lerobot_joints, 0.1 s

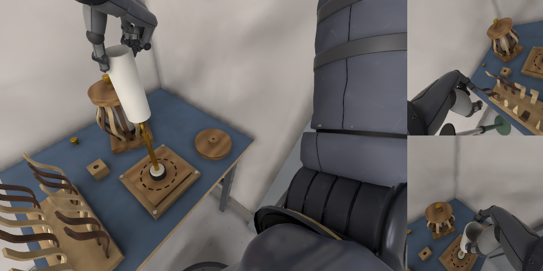R joints 145 30 -104 112 -81 103 -40, 461 -126 433, 33 18 -93, 48 -88 0, 48, tips 14 13 125, 23 74 126, 7 77 125, -10 42 57, -22 42 53. L joints 90 59 -60 119 80 -87 39, 489 211 311, 0 0 -100, -95 32 0, 11, tips 15 -29 124, 15 -65 125, 6 -44 74, -10 -40 66, -22 -39 60. Torso joints 659. Base. Camera 112 -49 570, 53 -42 -73, -62 -79 0
{"right_j1.pos": 145.1, "right_j2.pos": 30.0, "right_j3.pos": -103.6, "right_j4.pos": 111.8, "right_j5.pos": -81.3, "right_j6.pos": 102.6, "right_j7.pos": -40.4, "right_grip.pos": 50, "right_thumb_x.pos": 13.6, "right_thumb_y.pos": 12.6, "right_thumb_z.pos": 124.5, "right_index_x.pos": 23.4, "right_index_y.pos": 74.3, "right_index_z.pos": 125.7, "right_middle_x.pos": 6.6, "right_middle_y.pos": 76.9, "right_middle_z.pos": 125.1, "right_ring_x.pos": -10.4, "right_ring_y.pos": 42.3, "right_ring_z.pos": 57.4, "right_little_x.pos": -21.7, "right_little_y.pos": 41.5, "right_little_z.pos": 52.5, "left_j1.pos": 89.6, "left_j2.pos": 59.1, "left_j3.pos": -60.3, "left_j4.pos": 119.4, "left_j5.pos": 80.0, "left_j6.pos": -87.4, "left_j7.pos": 39.4, "left_grip.pos": 11, "left_thumb_x.pos": 14.8, "left_thumb_y.pos": -28.7, "left_thumb_z.pos": 124.0, "left_index_x.pos": 15.2, "left_index_y.pos": -65.0, "left_index_z.pos": 125.4, "left_middle_x.pos": 6.2, "left_middle_y.pos": -43.8, "left_middle_z.pos": 74.3, "left_ring_x.pos": -9.7, "left_ring_y.pos": -40.2, "left_ring_z.pos": 65.8, "left_little_x.pos": -21.6, "left_little_y.pos": -39.0, "left_little_z.pos": 59.8, "t1.pos": 659.0, "forward.pos": 0.0, "left.pos": 0.0, "turn_left.pos": 0.0}

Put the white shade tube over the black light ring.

{"right_j1.pos": 144.2, "right_j2.pos": 30.1, "right_j3.pos": -103.9, "right_j4.pos": 113.5, "right_j5.pos": -81.7, "right_j6.pos": 101.9, "right_j7.pos": -38.7, "right_grip.pos": 35, "right_thumb_x.pos": 15.6, "right_thumb_y.pos": 20.6, "right_thumb_z.pos": 123.5, "right_index_x.pos": 22.9, "right_index_y.pos": 70.2, "right_index_z.pos": 125.2, "right_middle_x.pos": 6.5, "right_middle_y.pos": 73.4, "right_middle_z.pos": 124.3, "right_ring_x.pos": -10.7, "right_ring_y.pos": 42.6, "right_ring_z.pos": 57.0, "right_little_x.pos": -21.3, "right_little_y.pos": 41.5, "right_little_z.pos": 52.5, "left_j1.pos": 89.6, "left_j2.pos": 59.2, "left_j3.pos": -60.3, "left_j4.pos": 119.4, "left_j5.pos": 80.0, "left_j6.pos": -87.4, "left_j7.pos": 39.5, "left_grip.pos": 11, "left_thumb_x.pos": 14.8, "left_thumb_y.pos": -28.6, "left_thumb_z.pos": 124.0, "left_index_x.pos": 14.9, "left_index_y.pos": -65.8, "left_index_z.pos": 124.9, "left_middle_x.pos": 6.1, "left_middle_y.pos": -43.6, "left_middle_z.pos": 74.1, "left_ring_x.pos": -9.7, "left_ring_y.pos": -40.2, "left_ring_z.pos": 65.8, "left_little_x.pos": -21.4, "left_little_y.pos": -39.0, "left_little_z.pos": 59.9, "t1.pos": 659.0, "forward.pos": 0.0, "left.pos": 0.0, "turn_left.pos": 0.0}
